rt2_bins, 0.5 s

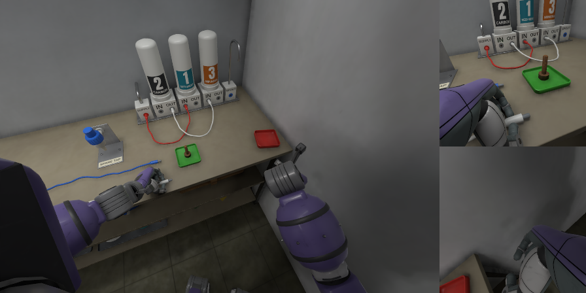R 477 -132 80, 76 24 -61, -14 -85 -51, 15, tips 17 26 107, 17 68 108, 6 43 74, -10 40 66. L 355 291 -4, 26 -37 -89, -83 -56 0, 4, tips 18 -32 106, 18 -58 108, 6 -44 75, -10 -41 66. Base. Head 14 52. Camera 131 18 589, 60 15 -79, 24 -97 0

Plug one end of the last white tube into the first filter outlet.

0 128 128 128 128 128 128 214 128 128 128 128 128 128 128 128 128 128 128 128 128 128 128 128 128 128 255 128 120 126 130 136 125 128 128 123 128 128 123 128 128 128 128 128
